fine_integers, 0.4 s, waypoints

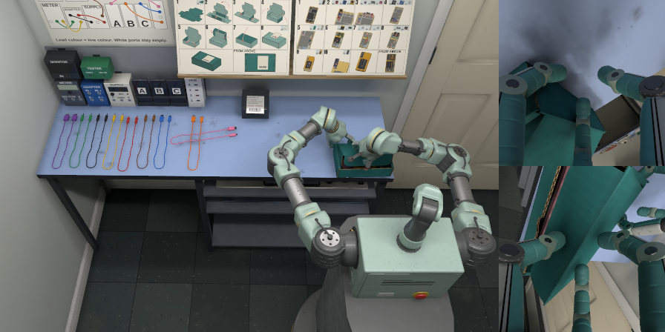R 532 8 925, 45 -1 -89, 89 -2 45, 41, tips 0 -29 147, 24 14 147, -25 14 147. L 659 69 843, 23 -44 -87, 97 8 22, 40, tips 0 28 147, 26 -12 147, -24 -12 146. Base. Camera -571 433 2421, 57 1 -82, 1 -100 -1
53151,847,92506,19850,19383,4558,4075,0,-2895,14715,2422,1384,14651,-2453,1410,14683,65904,6912,84336,18397,18965,-2127,3972,0,2824,14697,2562,-1211,14651,-2423,-1192,14629,0,0,0

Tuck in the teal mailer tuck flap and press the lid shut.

53678,851,91759,19736,19242,4692,4007,0,-2722,14682,2450,1392,14660,-2405,1378,14690,65842,6761,84186,18452,19028,-2112,4125,0,2830,14695,2313,-1561,14651,-2464,-1576,14668,-8,-2,0
